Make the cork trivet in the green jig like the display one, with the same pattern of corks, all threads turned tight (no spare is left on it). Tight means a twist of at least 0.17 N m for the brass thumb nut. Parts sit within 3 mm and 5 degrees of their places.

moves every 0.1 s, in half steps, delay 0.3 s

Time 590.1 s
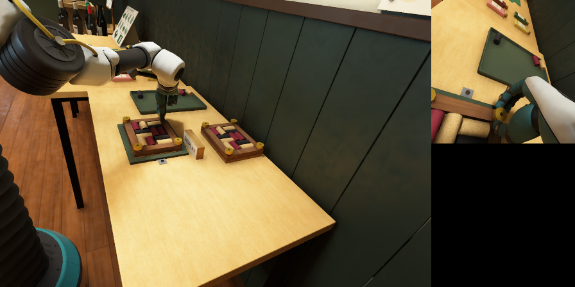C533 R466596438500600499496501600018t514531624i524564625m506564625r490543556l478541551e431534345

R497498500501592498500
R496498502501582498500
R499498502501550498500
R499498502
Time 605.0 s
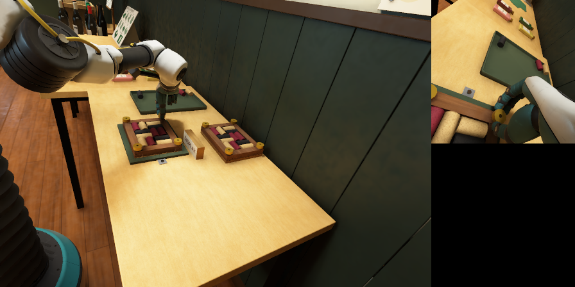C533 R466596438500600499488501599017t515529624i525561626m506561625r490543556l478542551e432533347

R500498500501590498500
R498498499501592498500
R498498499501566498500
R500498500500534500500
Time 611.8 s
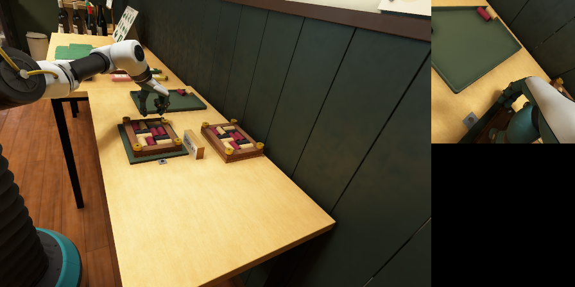C533 R459596437494600493570509571044t515517624i524577626m506576625r490540566l479539559e412545349

R508500565
R457498566
R421494525
R453494481
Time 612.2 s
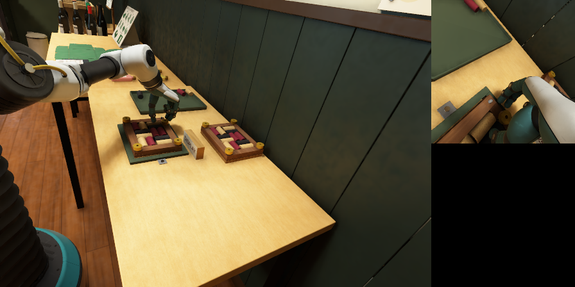C533 R468596432494600494570509571044t515517624i524577626m506576625r490540566l479539559e420541342

R512494461
R551498446
R551498449
R536500494
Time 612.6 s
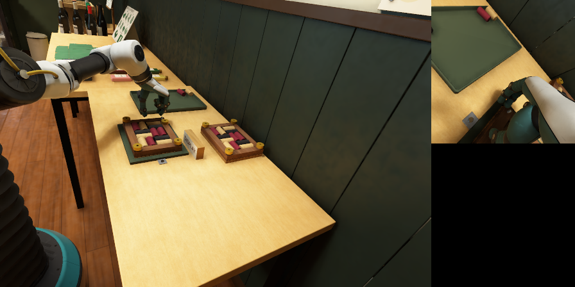C533 R460595436494600494570509571044t515517624i524577626m506577625r490540566l479539559e415544347

R520500545
R496500557
R482498537
R483498511
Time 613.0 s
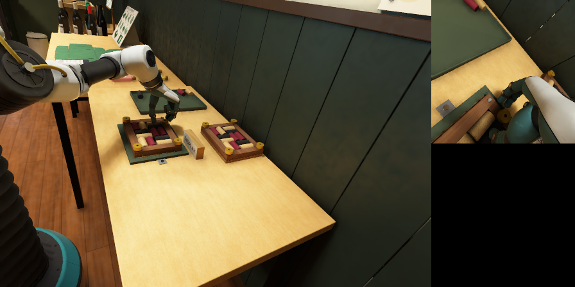C533 R469596433494600494570509571044t515517624i524577626m506576625r490540566l479539559e420541346

hold
hold
hold
hold
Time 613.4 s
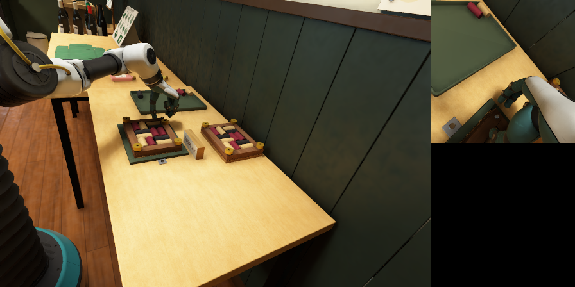C533 R466596438494600493570509571044t515517624i524577626m506576625r490540566l479539559e417543351

R496482502
R498470499501500498500
R506462484504506495500
R512468463506512492500
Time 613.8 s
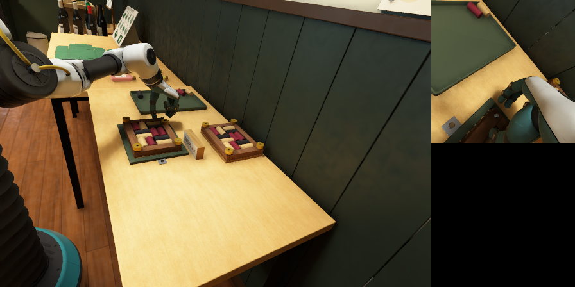C533 R466596438494600494570509571044t515517624i524577626m506576625r490540566l479539559e417543350

R515478455509516492500
R515490458509514492500
R509498474505510494500
hold
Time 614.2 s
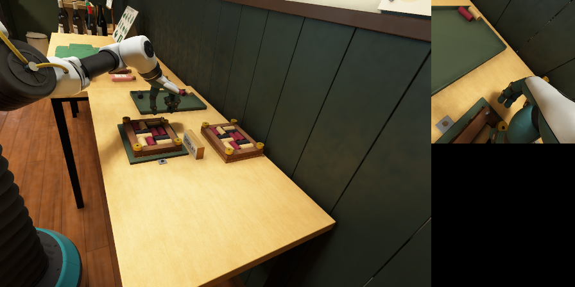C533 R468590434497600497574504567044t515517624i524577626m506576625r490540566l479539559e420541345

R497498500
hold
hold
R501506498t500505500i500494500m500495500
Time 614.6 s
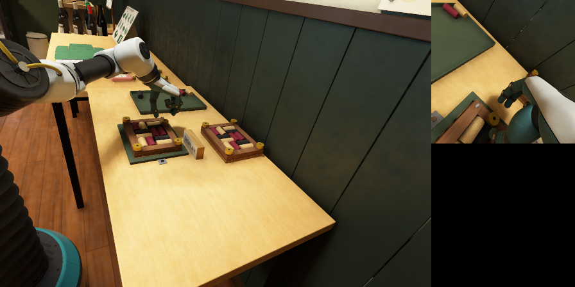C533 R470590429500600500578499563044t515517624i524577626m506576625r490540566l479539559e422540338

R504516495499500502500
R503526497i500494500m500495500
R500528500t500504500i500494500m500495500
R499522502i500494500m500495500
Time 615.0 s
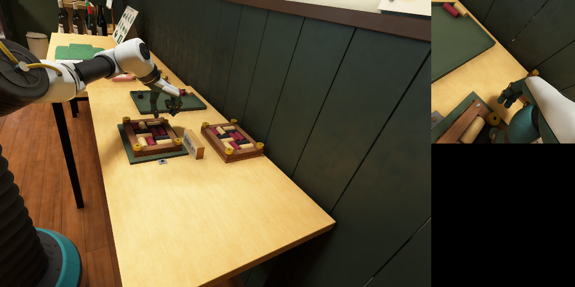C533 R470592429500600500578500563037t515521624i524572626m506573625r490540566l479539559e421540338

R500512500t500503500i500494500m500495500
R498506499t500504500i500494500m500495500
Rt500504500i500494500m500495500
Rt500504500i500494500m500495500
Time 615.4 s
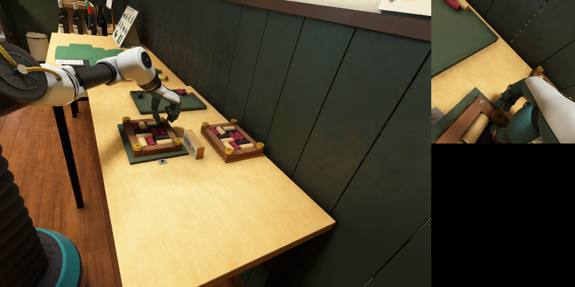C533 R471596429500600500578500563027t515524624i524565626m506567625r490540566l479539559e420541339

Rt500505500i500493500m500495500
Rt500499500i500499499m500495500
R499496502t500503499i499497498m500499499
R499476502500494500500t501508498i499495498m500498498r500500499l500500499
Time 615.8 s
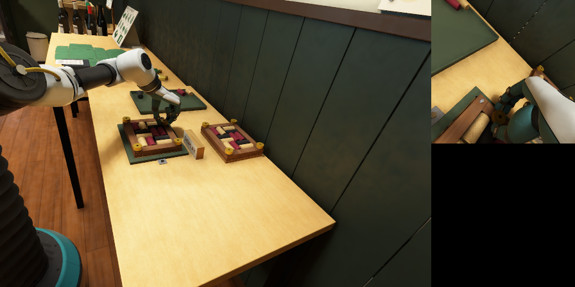C533 R471597429500600500578500563019t515527625i524560626m506562626r490540566l479539559e419541339

R496454505500484500500t501514497i499493498m500497498r500500497l501500497
R494456508500462500500t501514497m500496498
R491472514500440500500i498493498m499495498r500500497
R491488514500430500500t502512497r500500497l501500498
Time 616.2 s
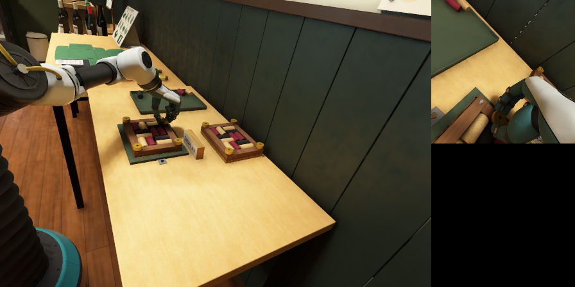C533 R471594429500600500576500565019t515527624i524559626m506561625r490540565l478539559e420541339

R493492515500432500500l501500498
R493496515500436500500m500495498r500500497l500500498
R493494515502440501500r500500497l500500498
R491496514502442501500
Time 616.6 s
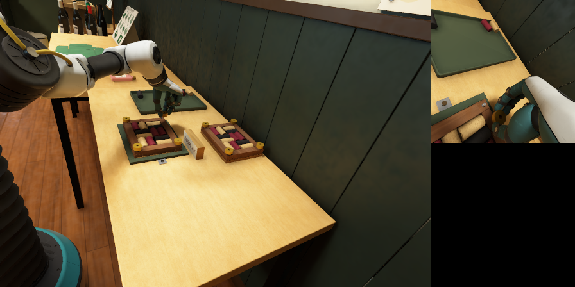C533 R469590431500600499546501589017t514528624i524559626m506561625r490540561l479539556e428535335

R493496512500444500500i499492497r500501498l500501498
R493498512500444500500
R493496512500442500500
R491496514500440500500r499501499l500501499
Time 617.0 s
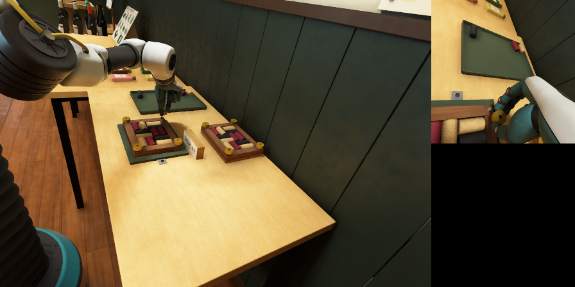C533 R468590434500600499502501600017t515528624i524559626m506561625r491540558l479540553e436529338

R491496514500440500500
R491496514502442501500
R491496511502450501500i498493498r500501499l500501499
R493494505500470500500
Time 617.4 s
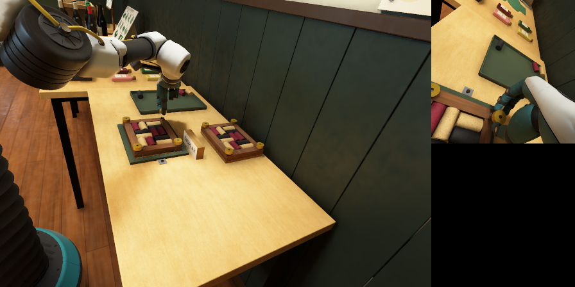C533 R467590436500600499467501594017t515528624i525559626m506561625r490541557l478541552e437528345

hold
R498496499
R498496499500500500500
hold
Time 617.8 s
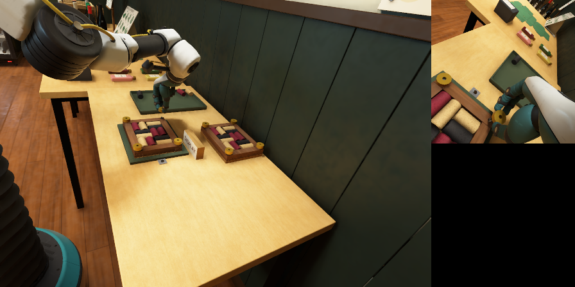C533 R466590438500600500442500581017t515528624i524559626m506561625r490542556l478542551e437527356

hold
hold
hold
R500496497
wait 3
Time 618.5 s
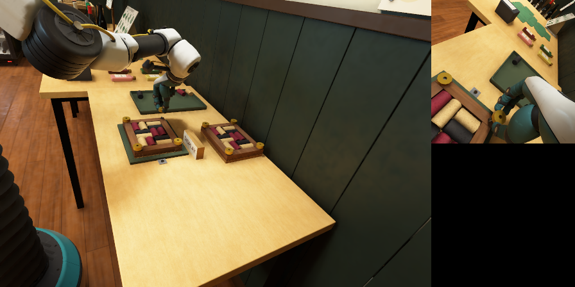C533 R466590438499600500442500581017t515528624i524559626m506561625r490542556l478542551e437527356

R496508502501500498500
R492518504
R492522504
R496516502
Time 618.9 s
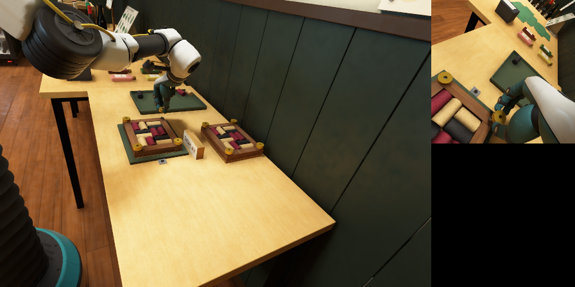C533 R466590438500600500442500581017t515528624i524559626m506561625r490542556l478542551e437527356

R497510500
R498504499
R498502499
R498502499
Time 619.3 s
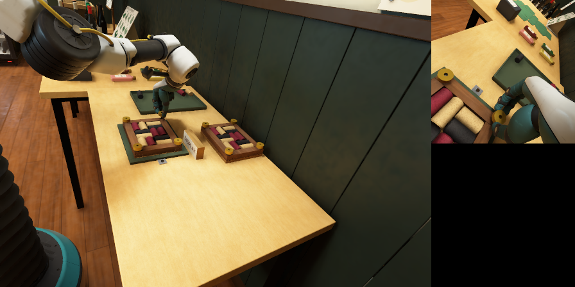C533 R466594438500600500442500582017t515528624i524559626m506561625r490542556l478542551e435529358

R496502499
R497502500498506499500
R498500499498536499500
R500500500500568497500
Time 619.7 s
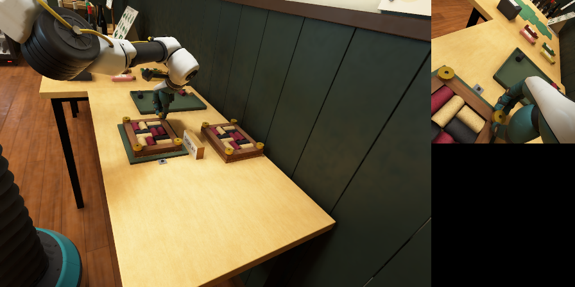C533 R466596438500600500442500581017t515528624i524559626m506561625r490542556l478542551e435529359

R500500500501586498500
R500500500503588500500
R500498500503586500500
R500498500501586498500
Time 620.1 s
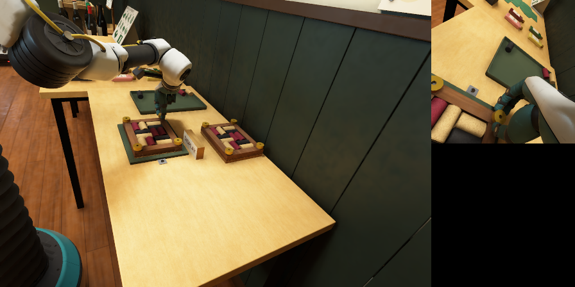C533 R466596438501600499475501597017t515528624i524559626m506560625r490542556l478542551e433532349

R500500500501588498500
R500500500501592498500
R500498500501590498500
R500498500498566499500
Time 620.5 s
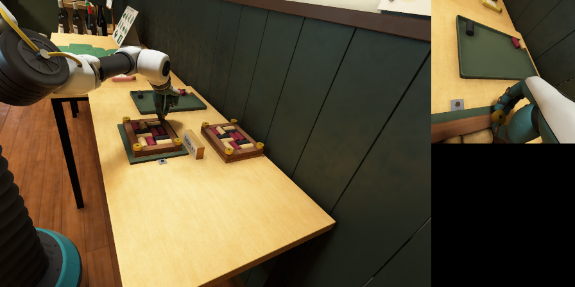C533 R466596439500600500533500594017t514528624i524559626m506560625r490542556l478542551e424539344

hold
Rt504512497i498492498m500496499r500501500
R498498499501500498500
hold
